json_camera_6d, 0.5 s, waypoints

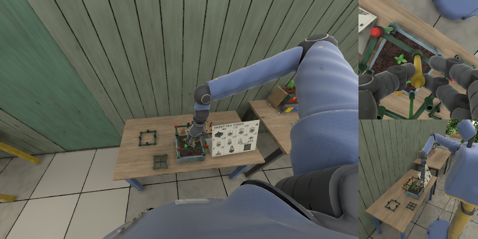R 104 138 785, -2 65 76, -82 43 -38, 11, tips 0 -15 177, 15 25 178, -15 12 179. Base. Camera 1039, 0 -65 -76
{"arm": {"position": [0.104, 0.138, 0.785], "rotation": [0.574, 0.628, -0.526, -0.819, 0.427, -0.384], "gripper": 0.011, "thumb": [0.000, -0.015, 0.177], "index": [0.015, 0.025, 0.178], "middle": [-0.015, 0.012, 0.179]}, "base": [0.000, 0.000, 0.000]}

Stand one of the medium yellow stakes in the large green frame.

{"arm": {"position": [0.103, 0.145, 0.792], "rotation": [0.574, 0.628, -0.525, -0.819, 0.427, -0.384], "gripper": 0.000, "thumb": [0.000, -0.006, 0.174], "index": [0.015, 0.024, 0.178], "middle": [-0.015, -0.003, 0.173]}, "base": [0.000, 0.000, 0.000]}
